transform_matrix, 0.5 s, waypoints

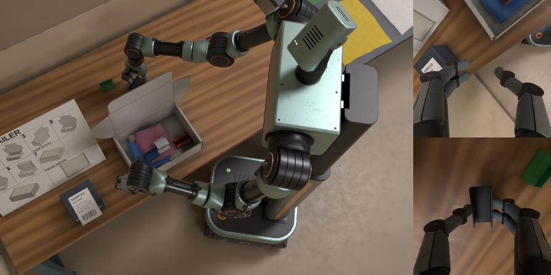R 598 -230 850, 4 10 -99, 93 -38 0, 29, tips 0 -23 145, 12 22 147, -12 22 146. L 514 229 957, 21 -11 -97, -98 1 -21, 41, tips 0 29 146, 12 -29 147, -12 -29 147. Base. Camera 292 624 2476, 0 -38 -93, -99 -14 6
right matrix: 0.376 0.926 0.040 0.598 0.921 -0.378 0.098 -0.230 0.106 0.001 -0.994 0.850; gripper: 0.029; thumb: 0.000 -0.023 0.145; index: 0.012 0.022 0.147; middle: -0.012 0.022 0.146
left matrix: -0.029 -0.978 0.207 0.514 -0.994 0.007 -0.106 0.229 0.102 -0.208 -0.973 0.957; gripper: 0.041; thumb: 0.000 0.029 0.146; index: 0.012 -0.029 0.147; middle: -0.012 -0.029 0.147
base: 0.000 0.000 0.000

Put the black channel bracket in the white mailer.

right matrix: 0.364 0.930 0.042 0.562 0.925 -0.367 0.100 -0.293 0.108 0.003 -0.994 0.910; gripper: 0.014; thumb: 0.000 -0.008 0.140; index: 0.012 0.010 0.143; middle: -0.012 0.011 0.143
left matrix: -0.027 -0.979 0.202 0.514 -0.995 0.007 -0.100 0.229 0.097 -0.204 -0.974 0.956; thumb: 0.000 0.028 0.146; index: 0.012 -0.028 0.147; middle: -0.012 -0.028 0.147
base: 0.000 0.000 0.001
